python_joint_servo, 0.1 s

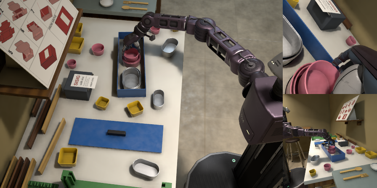R joints 73 76 -76 53 111 -55 -40, 492 -559 80, 0 1 -100, 99 15 0, 49, tips 13 -3 105, 12 80 106, 6 37 53, -8 36 47, -19 35 43. Torso joints 592. Base. Camera 596 553 1196, -9 -60 -79, -99 14 0
arm.servo_j([1.274, 1.328, -1.325, 0.930, 1.937, -0.962, -0.690])
arm.gripper.move(0.049)
arm.move_thumb(0.013, -0.003, 0.105)
arm.move_index(0.012, 0.080, 0.106)
arm.move_middle(0.006, 0.037, 0.053)
arm.move_ring(-0.008, 0.036, 0.047)
arm.move_little(-0.019, 0.035, 0.043)
torso.move(0.592)
base.move(0.000, 0.000, 0.000)

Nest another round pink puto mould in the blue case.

arm.servo_j([1.232, 1.319, -1.323, 0.918, 1.964, -0.927, -0.715])
arm.gripper.move(0.034)
arm.move_thumb(0.014, 0.019, 0.106)
arm.move_index(0.013, 0.058, 0.106)
arm.move_ring(-0.008, 0.035, 0.047)
arm.move_little(-0.018, 0.035, 0.043)
